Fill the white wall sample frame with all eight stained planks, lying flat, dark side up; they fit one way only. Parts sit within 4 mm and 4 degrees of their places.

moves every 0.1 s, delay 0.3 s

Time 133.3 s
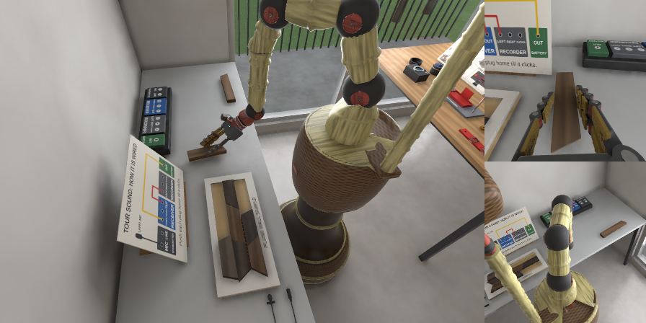C550 R461719455424559472464497593048e531574467

R508489488500478501500
R508491488500478501500
R508492488499478500500
R509493488500478500500
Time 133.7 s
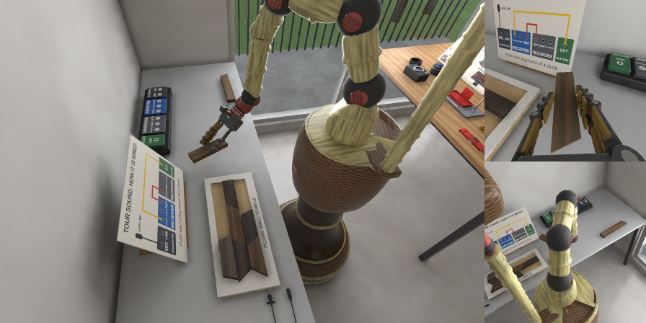C550 R464712451435559451439498579048e531571471

R509494488500478500500
R509494489500479500500
R509495489500479500500
R508496489500478500500
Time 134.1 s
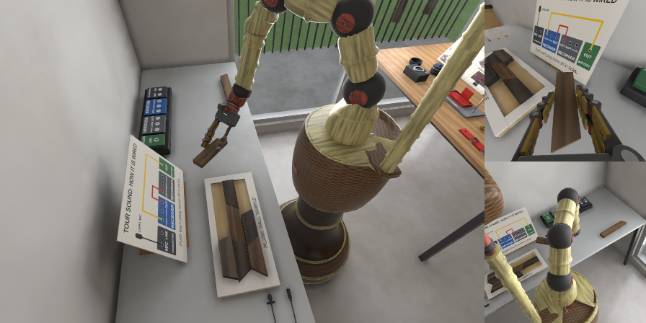C550 R467709446457559432415497552048e528571474

R508496489500478500500
R509496488499479500500
R509497489499479500500
R508497489500479500500
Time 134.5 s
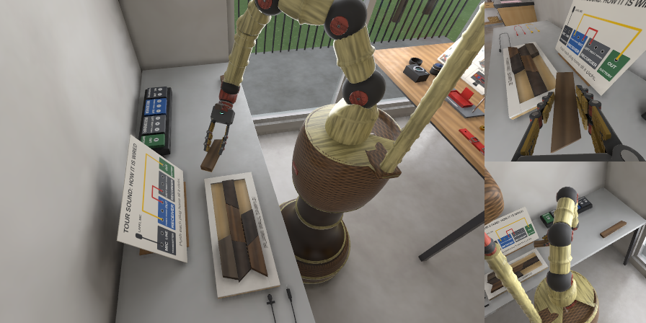C550 R471708441481559422402498522048e522573473

R508497489500479500500
R508497489500479500500
R509498490500479500500
R509498490500479500500
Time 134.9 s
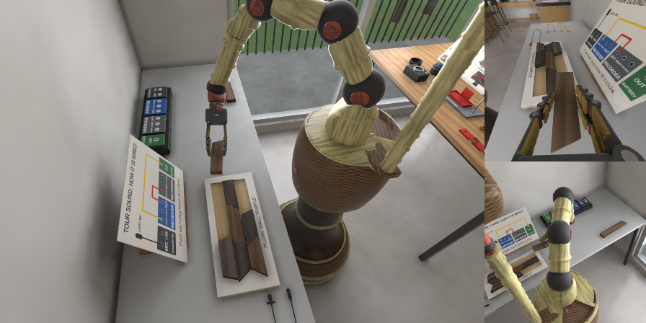C550 R474707437504559419400498494048e518576470

R509498489500479500500
R508498489500479500500
R508498490500479500500
R508498490500479500500
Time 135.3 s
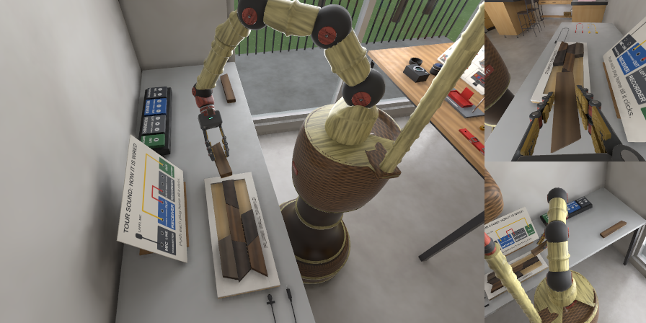C550 R477707433529559424407498463048e511579464

R509498490500479500500
R509498490500479500500
R508499490500479500500
R508499490500479500500
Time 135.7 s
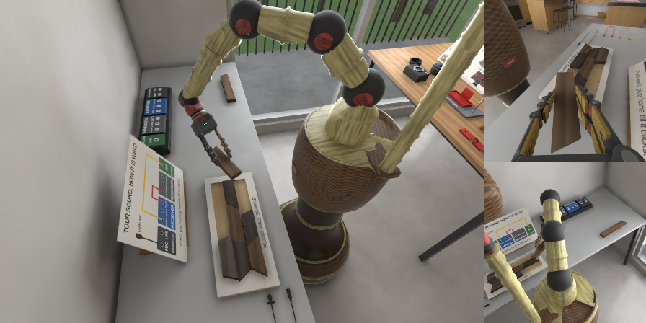C550 R480707428554559440427498432048e505583453

R508499490500479500500
R508499490500479500500
R508499491500479500500
R508499491500479500500
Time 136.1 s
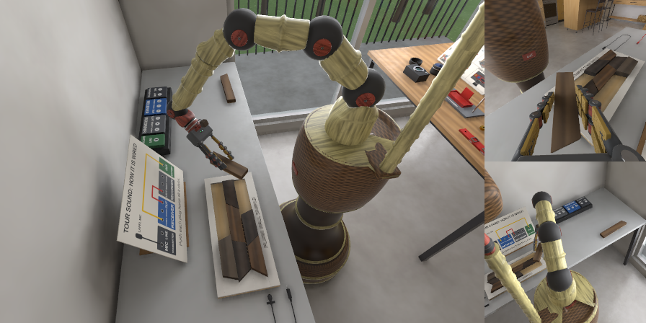C550 R483707424571559460452498412048e501586441

R508499491500479500500
R507499491500479500500
R507499491500479500500
R507499491500479500500
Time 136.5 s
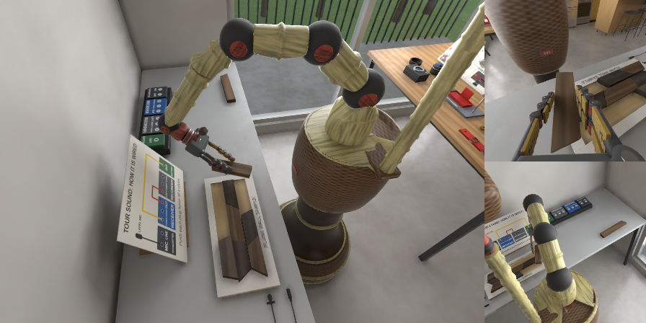C550 R486708420580559485482498402048e500587429

R507499491500479500500
R507499492500479500500
R507500492500479500500
R507500492500479500500
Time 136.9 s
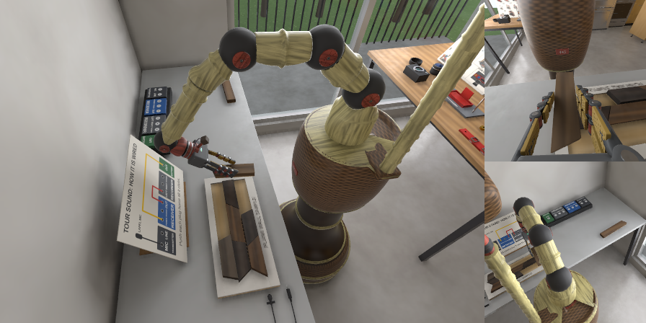C550 R489708416580559511515498401048e501587416

R507500492500479500500
R506500492500479500500
R506500492500479500500
R506500492500479500500
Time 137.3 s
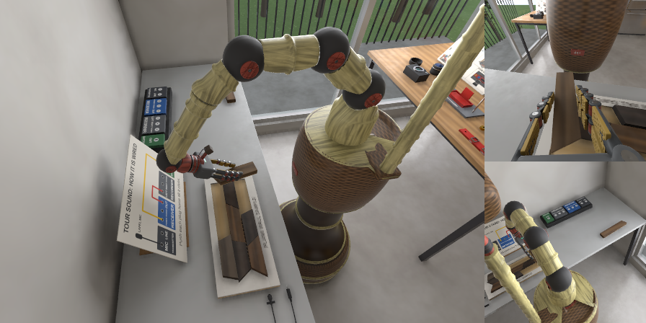C550 R491709413574559533542498409048e504586406

R506500492499479500500
R506500492499479500500
R506500492500479500500
R506501492500479500500
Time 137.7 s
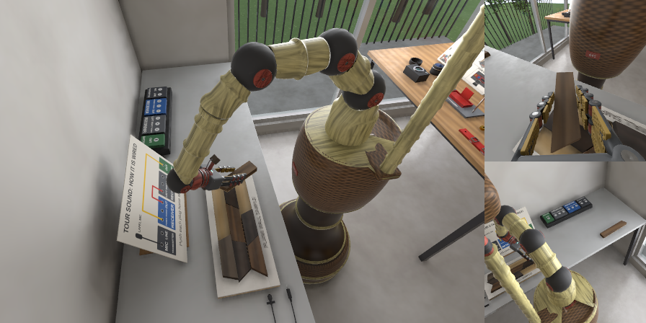C550 R494710408558558557571498430048e512583391

R506500491500479500500
R506500491500479500500
R506501492499479500500
R505502492499479500500
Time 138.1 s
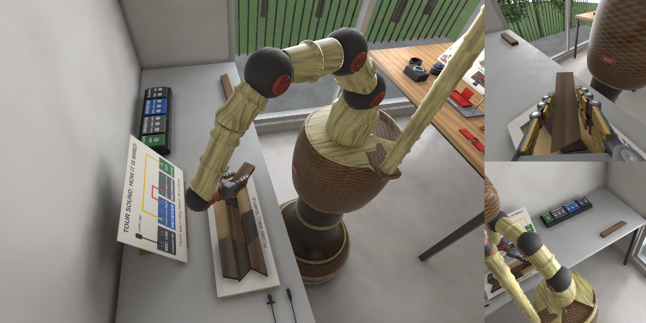C550 R496710404539558571588498453048e518581383

R506502492500479500500
R506503491500479500500
R505505491499480500500
R504507493499484500500
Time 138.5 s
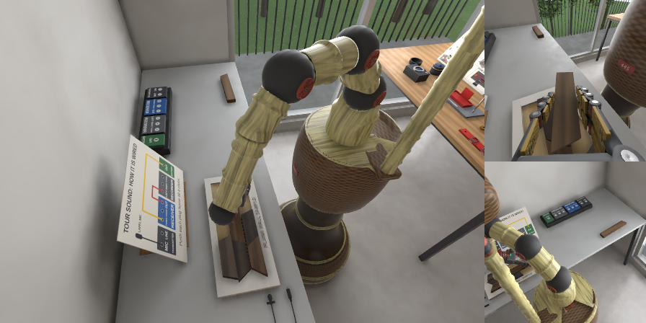C550 R498712400511559580599498488048e529577373

R504507496500489500500
R502504498500495500500
hold
hold
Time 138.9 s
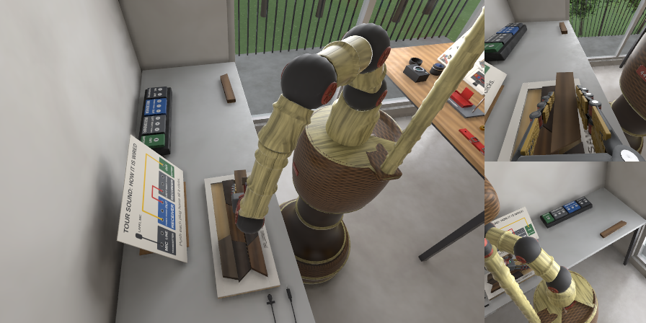C550 R500714396491559580599498513048e535577368

hold
hold
hold
R501499502
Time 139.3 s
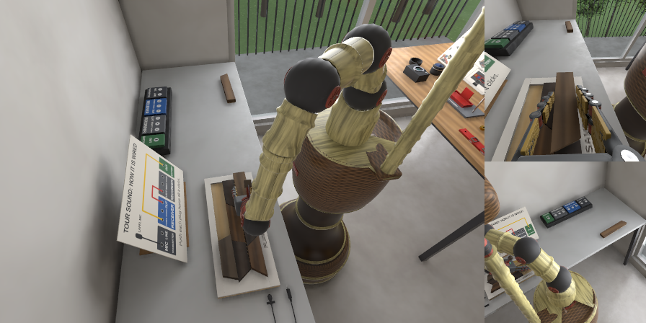C550 R500716395487559580598498517048e536578367

R501499503
hold
hold
hold
R501499501500499501500
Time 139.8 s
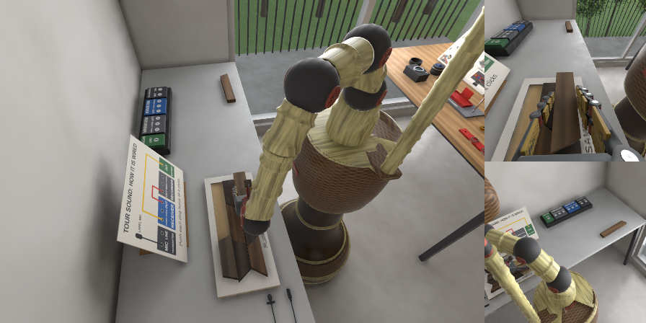C550 R500716396487559580599498517048e536578367

R502501502
R503503503500499500500
R502503503
R501503502
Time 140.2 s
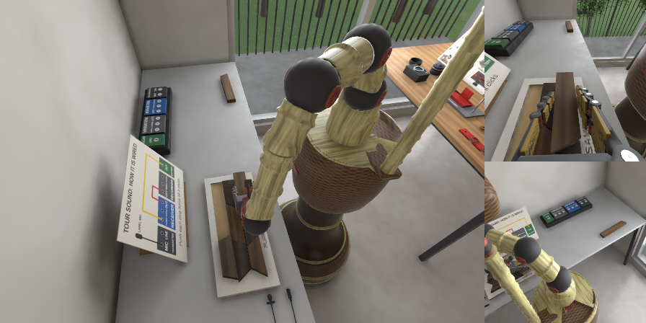C550 R501717396486559580598499518048e537578367

R501503501500500500500
R501504501
R501503500
R501503500
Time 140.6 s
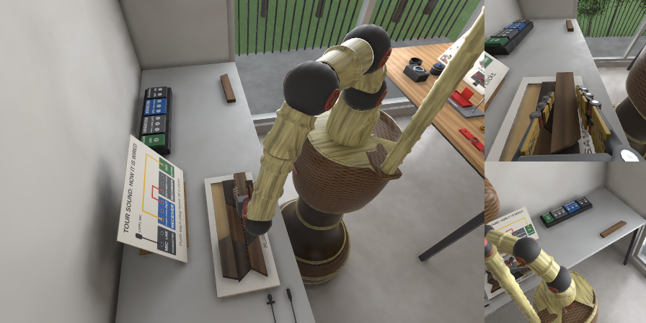C550 R501719397486559580598498518048e536580366

R501503500
R500503500
R499502499
R499501499
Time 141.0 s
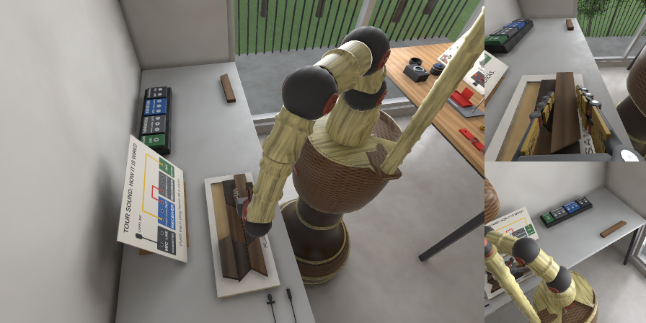C550 R501721396486559580598498518048e536581366

R500501499
R501501500
R501501501
R501502501
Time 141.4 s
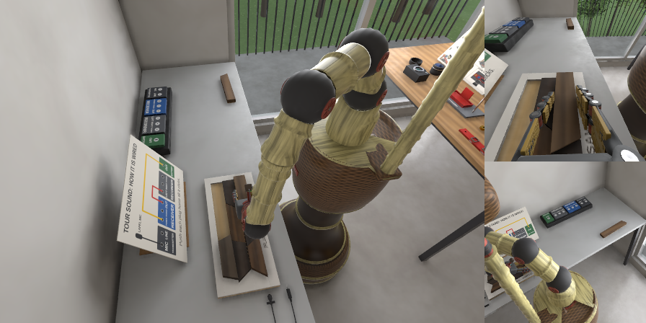C550 R501722395486559580598498518048e535583365

R501502501
R501502502
R501501503
R501502502
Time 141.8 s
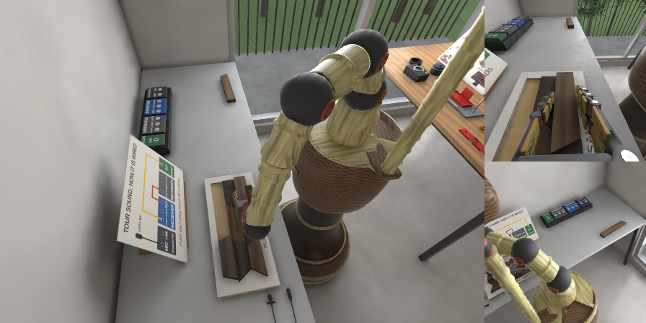C550 R501724395486559580598498518048e535585364

R501501501
hold
R501499501
hold
